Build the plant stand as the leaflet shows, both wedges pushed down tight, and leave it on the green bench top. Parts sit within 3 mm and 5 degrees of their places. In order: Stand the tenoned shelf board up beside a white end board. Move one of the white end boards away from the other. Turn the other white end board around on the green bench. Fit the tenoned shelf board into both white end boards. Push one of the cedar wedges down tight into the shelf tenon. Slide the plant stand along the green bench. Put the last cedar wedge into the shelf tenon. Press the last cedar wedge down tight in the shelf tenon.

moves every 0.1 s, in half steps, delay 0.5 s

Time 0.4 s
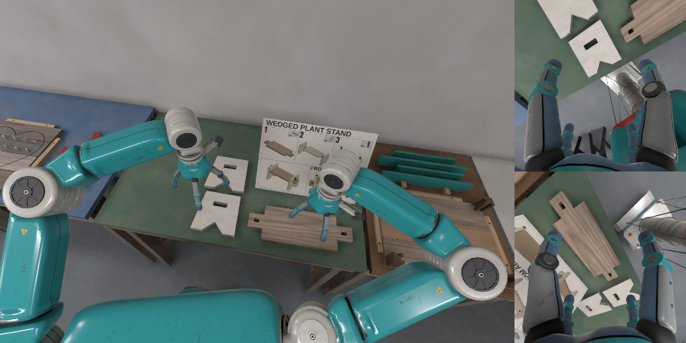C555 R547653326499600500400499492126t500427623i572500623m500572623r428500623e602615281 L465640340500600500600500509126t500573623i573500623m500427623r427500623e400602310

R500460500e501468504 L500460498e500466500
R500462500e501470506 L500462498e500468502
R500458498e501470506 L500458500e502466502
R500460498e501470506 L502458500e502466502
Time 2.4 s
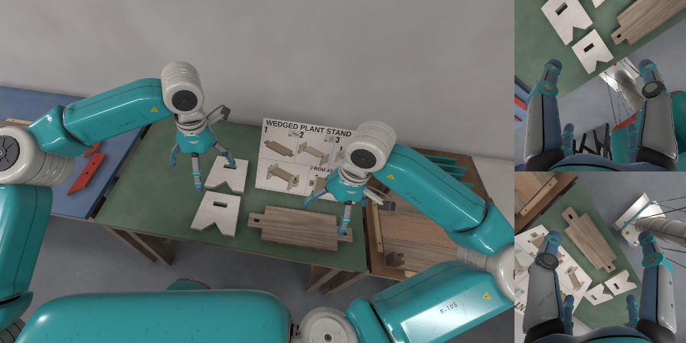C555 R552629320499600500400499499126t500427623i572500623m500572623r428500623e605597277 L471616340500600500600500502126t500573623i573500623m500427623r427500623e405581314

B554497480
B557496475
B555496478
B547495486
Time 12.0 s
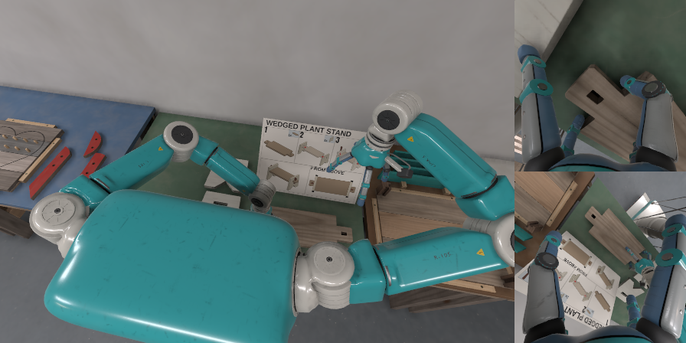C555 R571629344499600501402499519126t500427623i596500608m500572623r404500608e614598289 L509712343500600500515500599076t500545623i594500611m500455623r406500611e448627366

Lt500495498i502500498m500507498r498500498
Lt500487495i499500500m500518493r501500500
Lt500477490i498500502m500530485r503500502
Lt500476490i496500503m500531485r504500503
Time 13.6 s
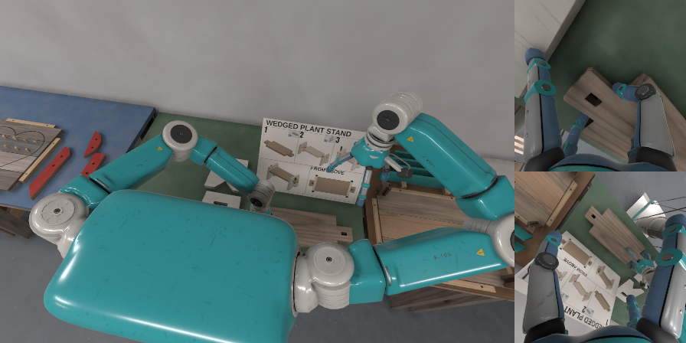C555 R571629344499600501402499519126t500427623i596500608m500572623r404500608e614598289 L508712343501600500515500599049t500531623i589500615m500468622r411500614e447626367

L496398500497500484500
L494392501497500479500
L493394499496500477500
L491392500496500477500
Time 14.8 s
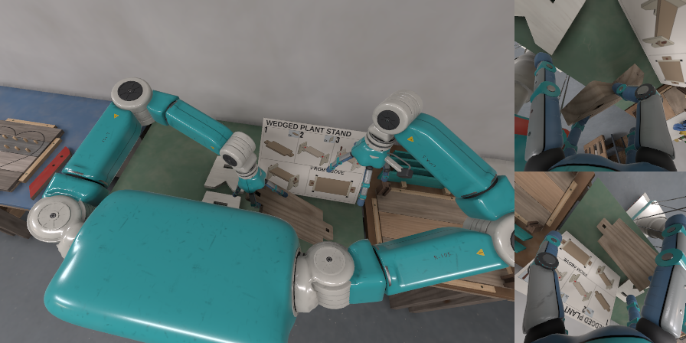C555 R571629344499600501402499519126t500427623i596500608m500572623r404500608e614598289 L506659344531595495515500599049t500531623i584500618m500468622r419500620e424598376

R428484539500466500500t500508499m500490499e471476577 L556450492494500472500
R420482541500462500500t500507500m500490500e463468578 L564444491497500479500
R418480541500460500500t500506500m500489500e454470582 L538420492
R416478542500462500500t500506500m500490500e449470576 L486420504
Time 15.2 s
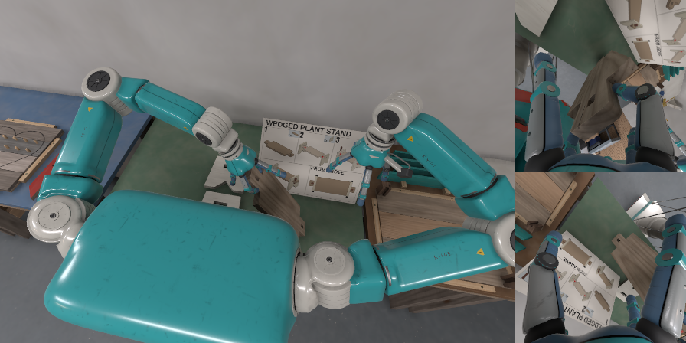C555 R569628345499600500401499516122t500432624i596500608m500568624r404500608e613598294 L504635344555583492515500599049t500531623i584500618m500468622r419500620e406594377

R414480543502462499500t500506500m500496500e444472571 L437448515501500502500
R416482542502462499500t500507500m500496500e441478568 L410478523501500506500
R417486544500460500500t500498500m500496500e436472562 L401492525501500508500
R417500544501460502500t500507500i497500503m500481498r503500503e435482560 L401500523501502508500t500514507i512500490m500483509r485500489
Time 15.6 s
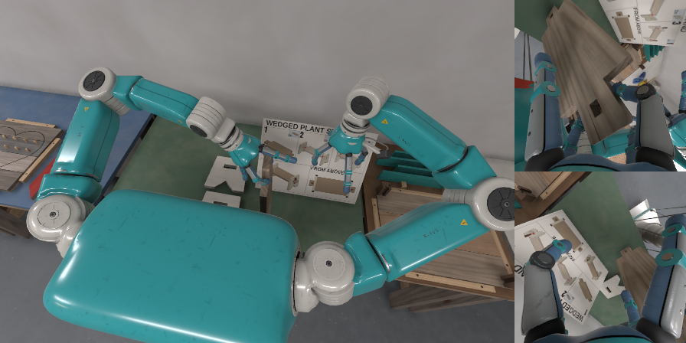C555 R553625354499600500400499490097t500444623i596500608m500555623r404500608e605592311 L514623343569572489515500599049t500531623i584500618m500468622r419500620e411592376

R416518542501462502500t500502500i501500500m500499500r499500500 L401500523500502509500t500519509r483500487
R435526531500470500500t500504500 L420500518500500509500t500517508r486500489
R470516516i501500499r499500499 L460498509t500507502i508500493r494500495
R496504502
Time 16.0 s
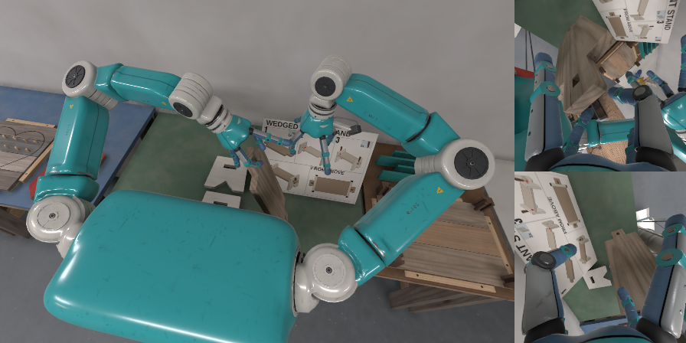C555 R537622362500600500406500466084t500450623i596500608m500548623r404500608e595588323 L503613346567573490515500599012t500514617i584500618m500489614r419500620e401590376

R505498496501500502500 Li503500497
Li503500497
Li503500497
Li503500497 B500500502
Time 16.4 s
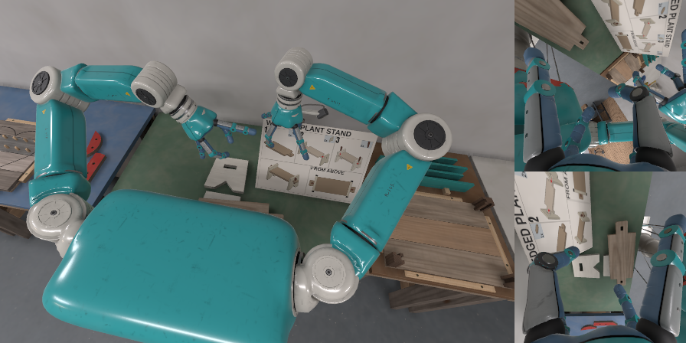C555 R520625371500600500419500442074t500454623i596500609m500542623r404500609e582587335 L483614351563577490515500599036t500526622i591500613m500476622r405500610e382592374

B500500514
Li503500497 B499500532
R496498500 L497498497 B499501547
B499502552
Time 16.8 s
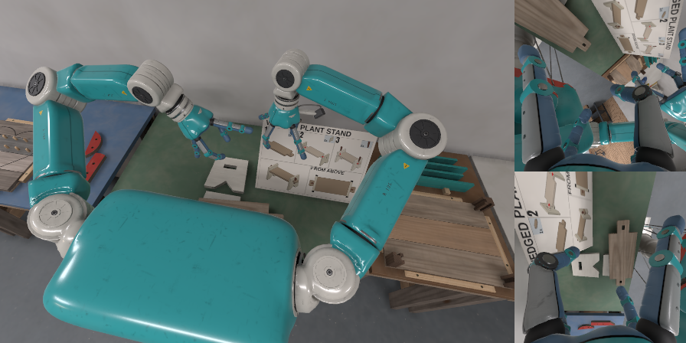C555 R520626372499600500420499440078t500454623i595500610m500545623r405500610e582587336 L482614352562578490515500599042t500528623i593500611m500472623r404500609e381593374

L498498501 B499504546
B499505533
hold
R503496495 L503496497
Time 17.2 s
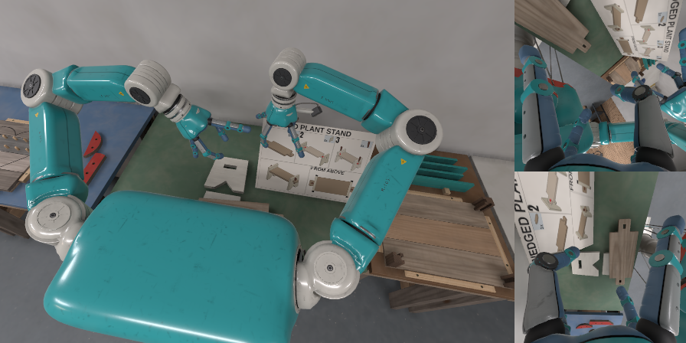C555 R515626374499600500423499436078t500454623i595500610m500545623r405500610e578587344 L479614352563578494509500600042t500528623i593500611m500472623r404500609e375593366

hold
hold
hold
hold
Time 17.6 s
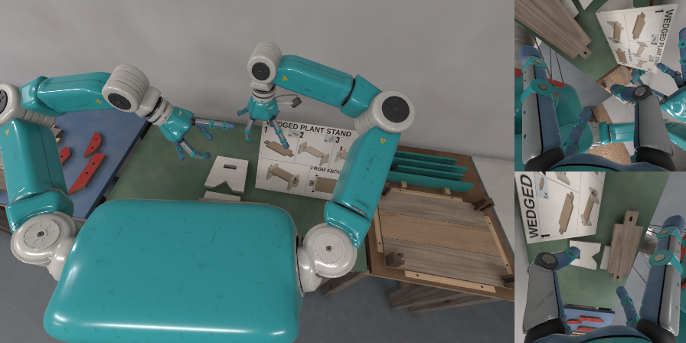C555 R505626379500600500431499428078t500454623i595500610m500545623r405500610e572587353 L471614352563578501499500600042t500528623i593500611m500472623r404500609e368593357

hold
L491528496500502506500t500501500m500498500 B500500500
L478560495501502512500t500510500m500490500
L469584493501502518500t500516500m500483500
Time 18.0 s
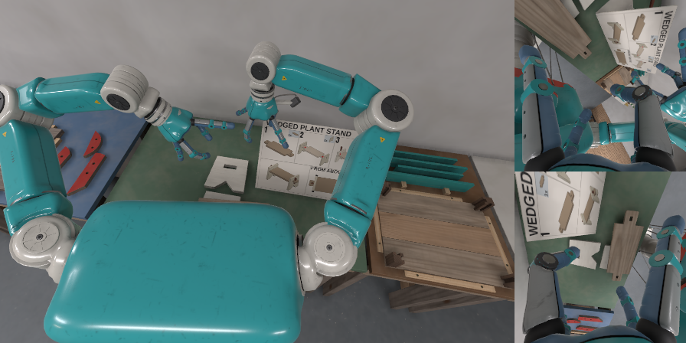C555 R505626378499600500431499428078t500454623i595500610m500545623r405500610e572587354 L471613352563578501498500600042t500528623i593500611m500472623r404500609e368592356

L466596494501502520500
L466602494500504523500
L465604492500504523500
L465604492502504522500
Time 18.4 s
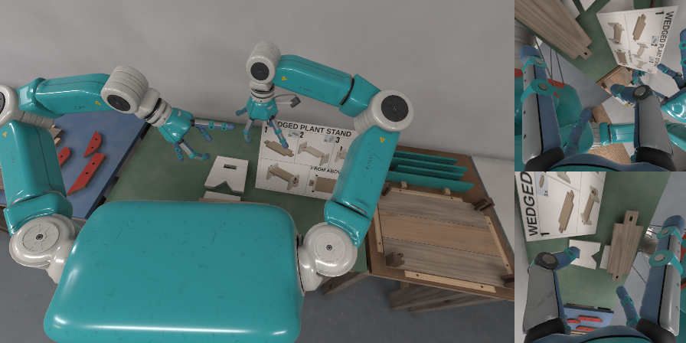C555 R505626378499600500431499428078t500454623i595500610m500545623r405500610e572587353 L471616352562579501499500600043t500528623i593500611m500472623r404500609e368593356

L463602493502504522500
L464602495502504522500
L466604494502502522500
Re500500500 L465604492500502523500e511540510
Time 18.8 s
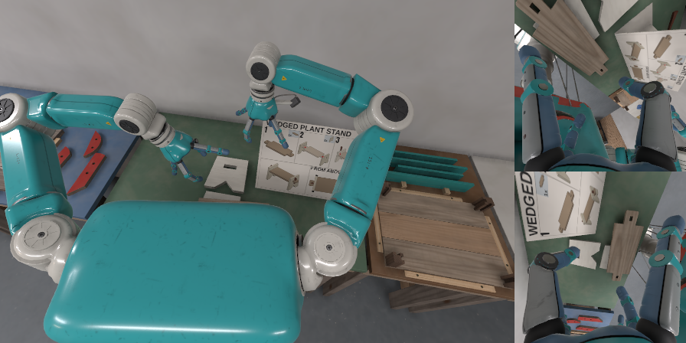C555 R505626378499600500431499428078t500454623i595500610m500545623r405500610e572587354 L462639351548588500501500600074t500544623i593500611m500456623r404500609e365602357

L465602492500504523500
L466602494502504524500
L466600494502504522500
L469586493501502518500
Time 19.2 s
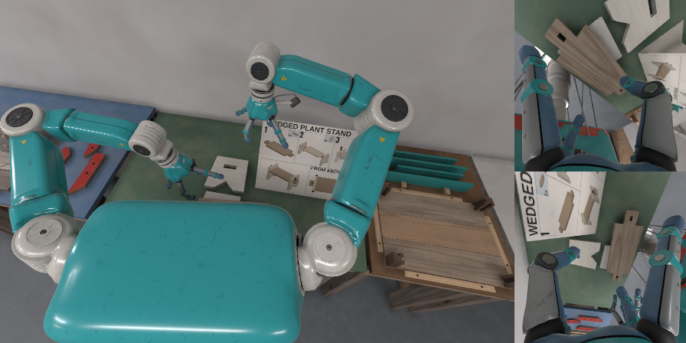C555 R505626378499600500431499428078t500454623i595500610m500545623r405500610e572587354 L454663350533594499504499600075t500544623i593500611m500455623r404500609e365611359

L476566496502502514500
L487538497502502510500
L495514497
L499502496
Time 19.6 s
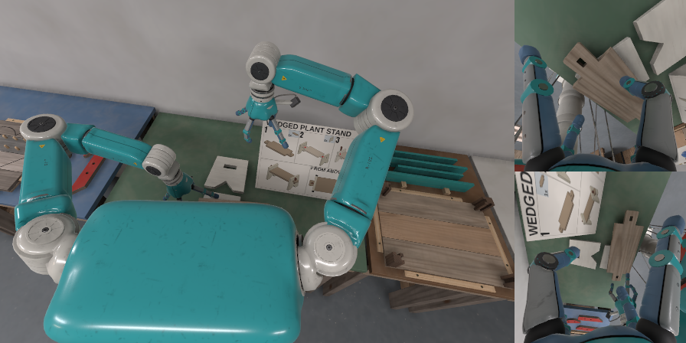C555 R505626378500600500431499428078t500454623i595500610m500545623r405500610e572587354 L447685349516599499506500600075t500544623i593500611m500455623r404500609e367622360

L500498498
hold
hold
L503516495e507508502
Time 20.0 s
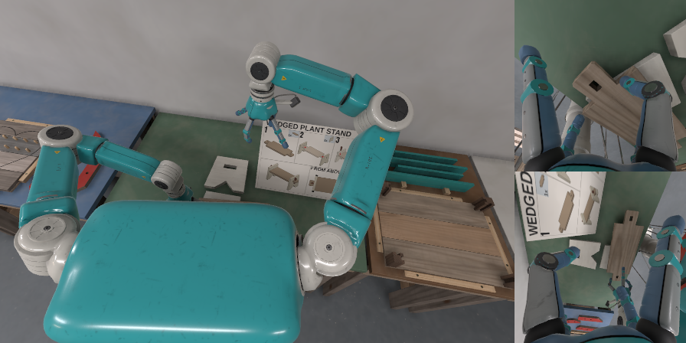C555 R505626378500600500431499428078t500454623i595500610m500545623r405500610e572587354 L442698349507600500508500600075t500544623i593500611m500455623r404500609e369627361

L506534492
L506536490
L503528495
L501524498
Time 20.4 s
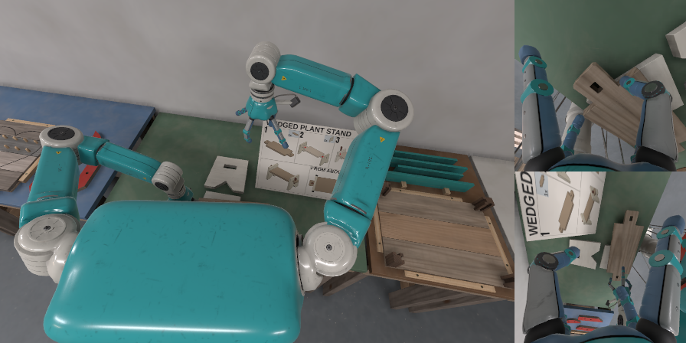C555 R505626378500600500431499428078t500454623i595500610m500545623r405500610e572587354 L442698349507600500508500600075t500544623i593500611m500455623r404500609e369628360

L501522496
L500512498
hold
hold
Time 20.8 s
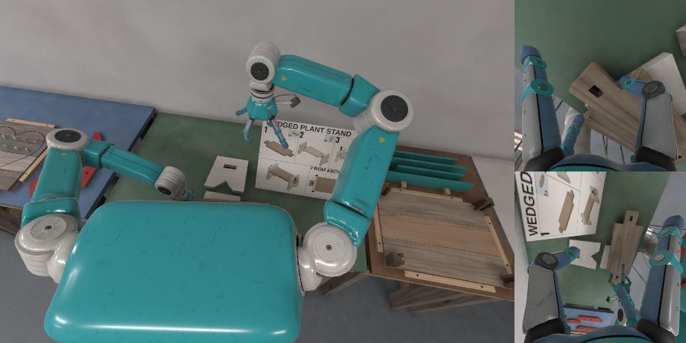C555 R505626378499600500431499428078t500454623i595500610m500545623r405500610e572587354 L443705348507600500508500600075t500544623i593500611m500455623r404500609e371632361

Lt500496500i503500497m500504500
Lt500488500m500512500
Lt500488500m500512500
Lt500488500m500512500
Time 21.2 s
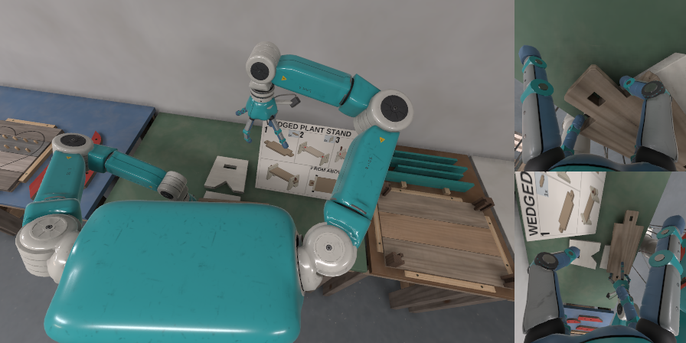C555 R505626378499600500431499428078t500454623i595500610m500545623r405500610e572587354 L443709348507600500508500600075t500544623i593500611m500455623r404500609e371635360

Lt500498499i503500497m500503499
Lt500492496i501500499m500513495r502500502
Lt500482492i499500501m500527488r504500504
Lt500476489i497500503m500533484r507500505
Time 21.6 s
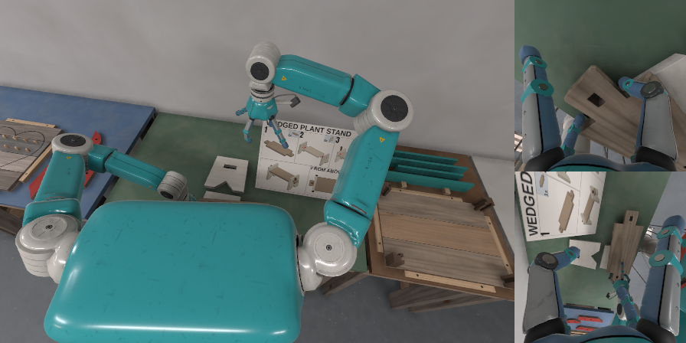C555 R505626378499600500431499428078t500454623i595500610m500545623r405500610e572587354 L443709348507600500508500600063t500538623i593500611m500461623r404500609e371635360

Lt500478490i496500503m500531485r506500505
Lt500474489i495500503m500534483r505500504
Li496500503m500534484r505500504
Li495500503
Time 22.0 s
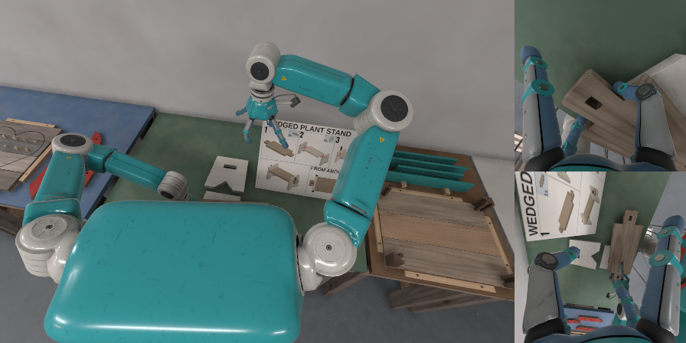C555 R505626378499600500431499428078t500454623i595500610m500545623r405500610e572587354 L443709348507600500508500600051t500532622i592500612m500468622r405500609e371635360

Li494500503r506500504
R505498497t500501500m500499500 Lt500476490i497500502m500535483
R528506487501492504500t500505499i500500499m500493499r500500499 Li496500502
R556516477504484509500t500501500i501500499m500499500r499500499 Li496500502
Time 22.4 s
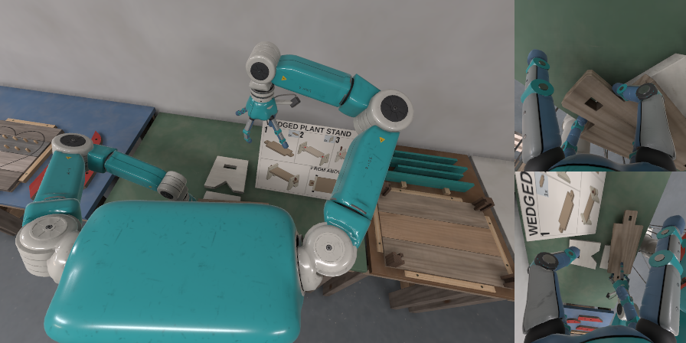C555 R505626378499600500431499428078t500454623i595500610m500545623r405500610e572587354 L443709348507600500507500600049t500531622i587500616m500468622r409500613e371635360

R583524469505478513500i503500498r497500498 Lt500475489i497500501r506500504
R596528463505476513500i502500498m500503500r498500498 L501496498i497500501
R599528460506474515500i502500498r498500498 L501486498i497500501
R599528460506472515500 L504472499
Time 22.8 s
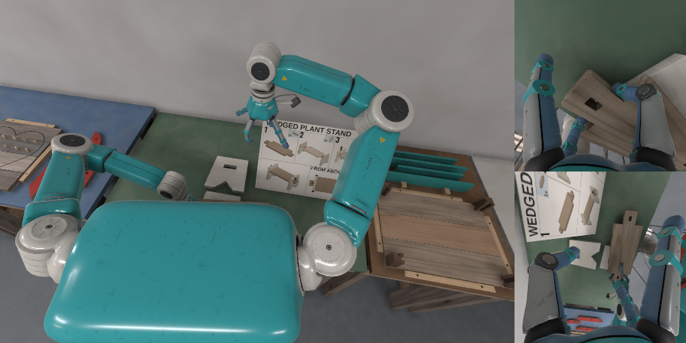C555 R506626378499600500432499427077t500454623i595500610m500545623r405500610e573587353 L443709348508600500507500600049t500531622i582500619m500468622r410500614e371635360

R601530460506472515500 L506456499i498500501r506500504
R599530460504474516500 L510442499500500500500r505500503
R599528460503474514500 L514426498499500496500e502450508
R600528462506472515500 L518414499e504442509
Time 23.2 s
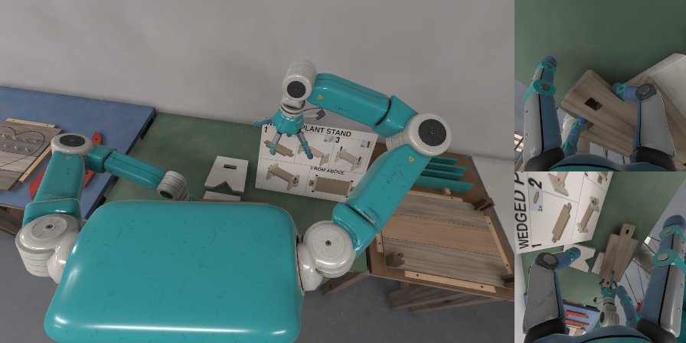C555 R524632372490599503445497417075t500455623i595500609m500544623r405500609e591593343 L443708348508600500507500600049t500531622i578500621m500468622r411500615e370635360

R598530463506472515500 L526404497500500494500r503500501e508440508
R598530463506472515500 L534400495499500490500e510442506
R598528465506472515500e492472405 L540400496499500490500
R598528465506474515500 L545400499499500490500r504500502
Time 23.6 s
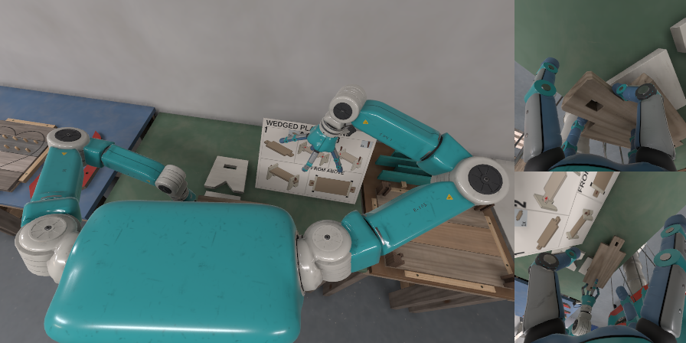C555 R548640363476597504465495406076t500455623i596500609m500545623r404500609e613598310 L445696348509600499507500600049t500531622i576500622m500468622r418500619e371627362

R585524468505476513500 L551406497499500490500
R570518474505480511500 L557408498499500490500
R540510486503488505500 L565414496499500490500
R513502495 L571418494499500488500
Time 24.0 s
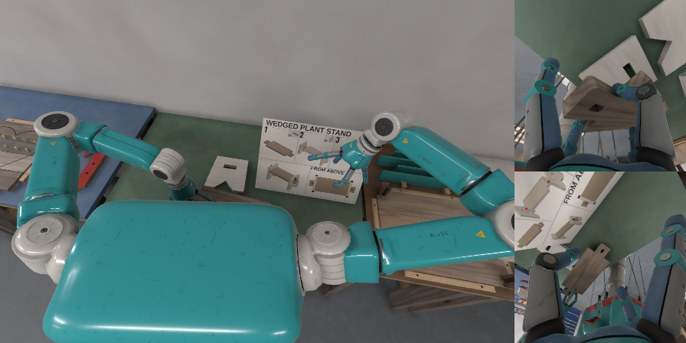C555 R567645356466594503483497402076t500455623i596500609m500545623r404500609e615593290 L451678347513599499507500600049t500531622i575500622m500468622r421500620e373617363

L573422494499500488500
R500498498 L577428495499500490500
L583434493499500490500
L587438494499500488500
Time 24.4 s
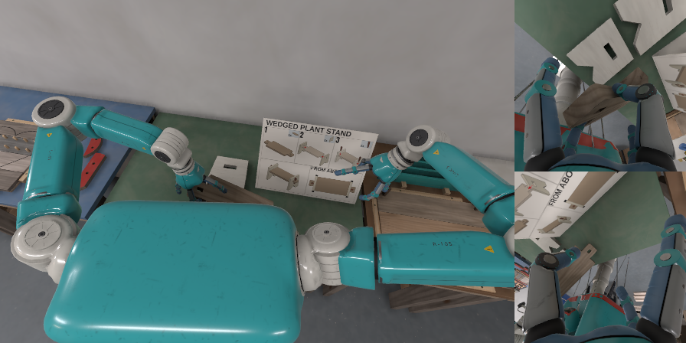C555 R584651349457590500499500400076t500455623i596500609m500545623r404500609e612589278 L464657346521598499507500600049t500531622i575500622m500468622r425500622e383604365

L591444493499500488500
L593450493501500489500
L597456492501500489500
L597460492501500487500
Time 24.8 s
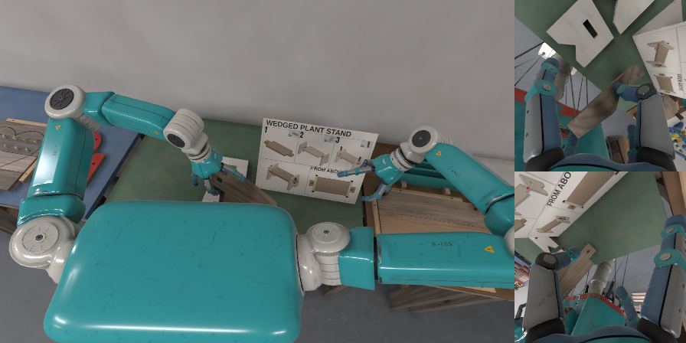C555 R584651349458591500499500400076t500455623i596500609m500545623r404500609e612589277 L481642345528596498507500600049t500531622i575500622m500468622r425500622e397597365

L595460492499500488500
L587460494499500490500
L552472495
L516488498501500496500
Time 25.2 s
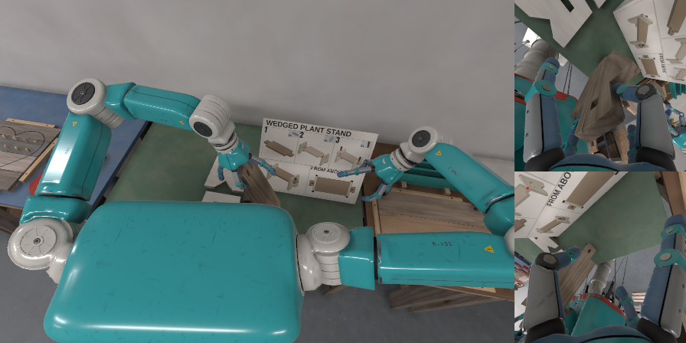C555 R584651349458591500499500400076t500455623i596500609m500545623r404500609e612589277 L499633344534594498507500600049t500531622i575500622m500468622r425500622e409593364

hold
hold
L500494498
hold
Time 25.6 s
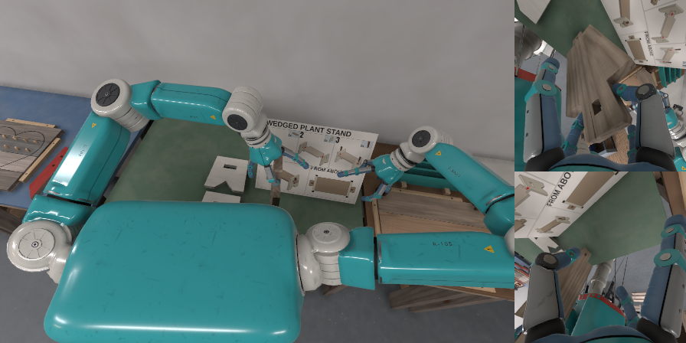C555 R585651349458591500499500400076t500455623i596500609m500545623r404500609e612589278 L519625342541591497507500600049t500531622i575500622m500468622r425500622e426590360

R500496498 L499494496
R500494498 L499494496
hold
hold
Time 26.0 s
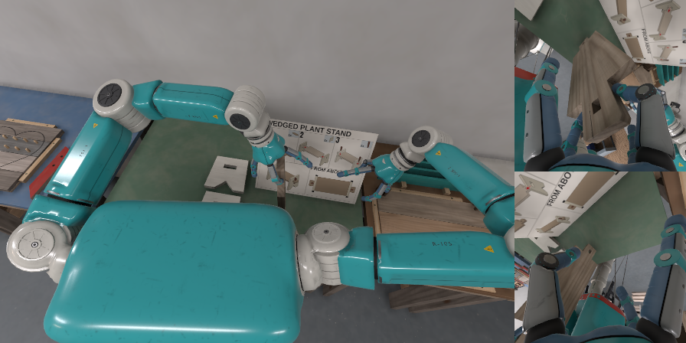C555 R585651349458591500499500400076t500455623i596500609m500545623r404500609e612589278 L520625342542591497507500600049t500531622i575500622m500468622r425500622e427590359

hold
R500498498
L496474499
L488436501
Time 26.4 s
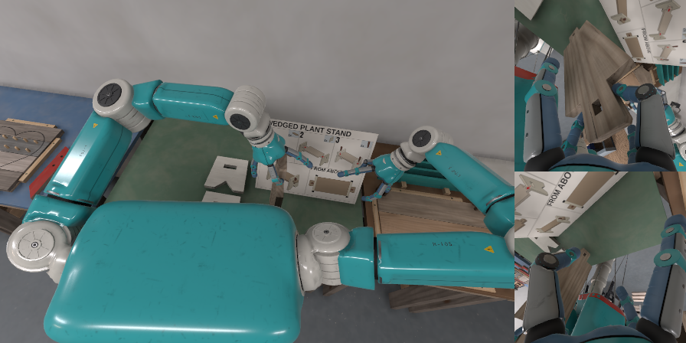C555 R585651349458591500499500400076t500455623i596500609m500545623r404500609e612589277 L519625342542591497507500600049t500531622i575500622m500468622r425500622e427589359

L464428503
L427456506
L404484510500498500500
L394494513
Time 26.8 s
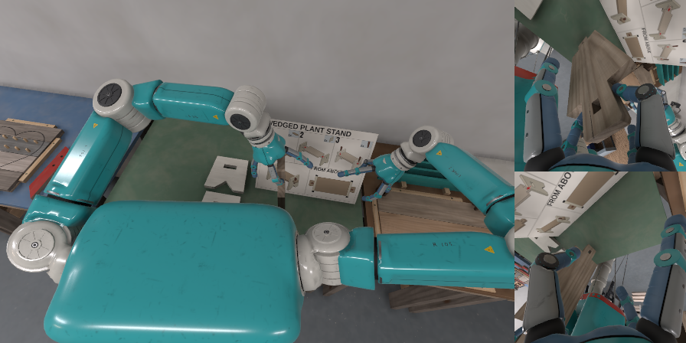C555 R585651349458591500499500400076t500455623i596500609m500545623r404500609e612589277 L519623342542591497507500600049t500531622i575500622m500468622r425500622e427589359

L395496510500498500500
L397496510
L397494510
L397494510
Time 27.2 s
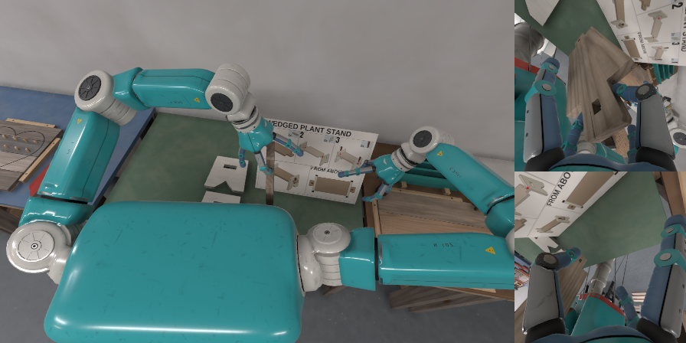C555 R585651349458591500499500400076t500455623i596500609m500545623r404500609e612589277 L506614344542591497507500600049t500531622i575500622m500468622r425500622e415585360

L397496510498498500500
L397496510
L397494510
L397494510
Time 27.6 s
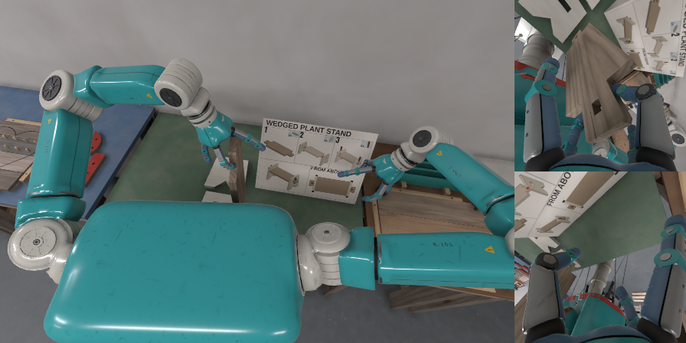C555 R585651349458591500499500400076t500455623i596500609m500545623r404500609e612589277 L486614346543590498506499600049t500531622i575500622m500468622r425500622e399587362

L397494510500498500500
L397496510
L397496510
L396494512
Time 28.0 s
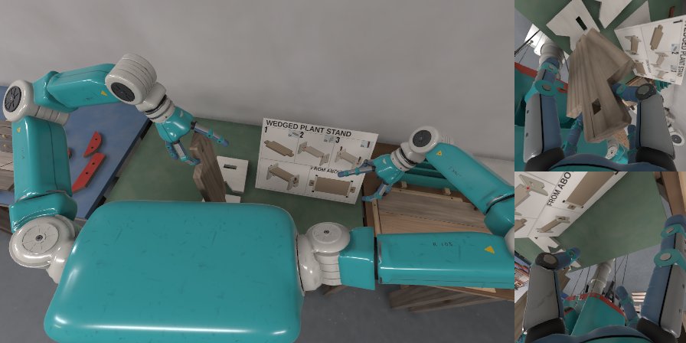C555 R585651349458591500499500400076t500455623i596500609m500545623r404500609e612589277 L464614349543590498505500600049t500531622i575500622m500468622r425500622e377592360

L398494512500498502500
L397494510
L399494509
L397496510
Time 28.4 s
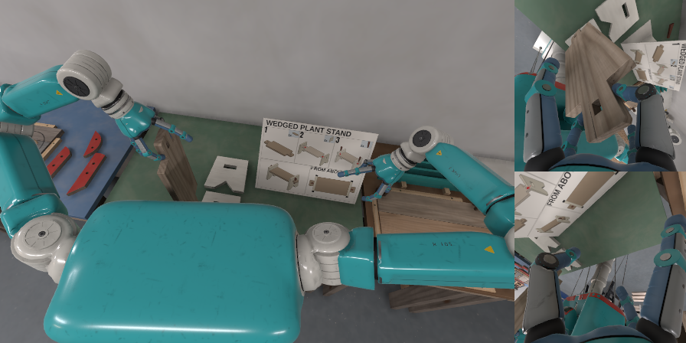C555 R585651349458591500499500400076t500455623i596500609m500545623r404500609e612589277 L442614352543590499504500600049t500531622i575500622m500468622r425500622e356597350

L400496511500498500500
L405496510
L415494507
L429494506
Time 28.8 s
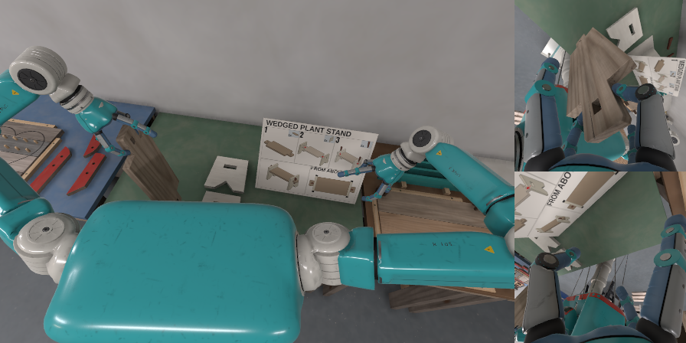C555 R585651349458591500499500400076t500455623i596500609m500545623r404500609e612589277 L419613354542591499503500600049t500531622i575500622m500468622r425500622e340601335

L444496506
L456496505500498500500
L470496504
hold
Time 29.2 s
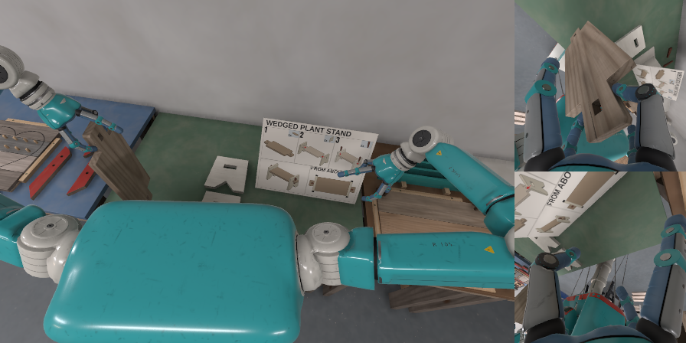C555 R584651349458591500499500400076t500455623i596500609m500545623r404500609e612589277 L396613357543590500502500600049t500531622i575500622m500468622r425500622e329601313

hold
hold
hold
hold
